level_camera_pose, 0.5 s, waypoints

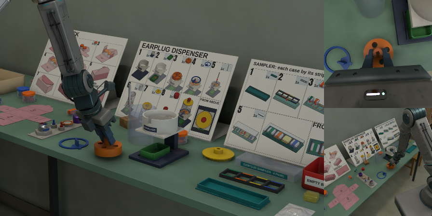R -149 570 1532, 33 86 38, 76 0 -65, 23. Camera 623, 1 29 96, 100 -3 0
R463643633533586538576500435023

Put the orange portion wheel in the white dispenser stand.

R463623633533586539577500436013
